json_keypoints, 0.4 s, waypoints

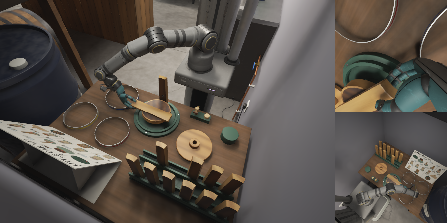R 406 -215 862, 6 100 -6, -1 -6 -100, 33, tips 13 17 104, 20 62 105, 5 62 105. Base. Camera 892 181 1557, -57 -25 -78, -42 91 2
{"arm": {"points": [399.1, -334.7, 868.9, 406.2, -213.6, 888.4, 405.8, -216.5, 835.9], "thumb": [12.9, 16.8, 104.0], "index": [19.9, 62.3, 105.1], "middle": [5.4, 61.8, 104.9]}, "base": [0.0, 0.0, 0.000]}

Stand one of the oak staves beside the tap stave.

{"arm": {"points": [399.1, -328.2, 870.1, 406.4, -207.7, 877.4, 406.1, -209.5, 847.8], "thumb": [12.9, 26.8, 104.2], "index": [20.1, 51.5, 105.4], "middle": [5.5, 51.3, 105.2]}, "base": [0.0, 0.0, 0.001]}
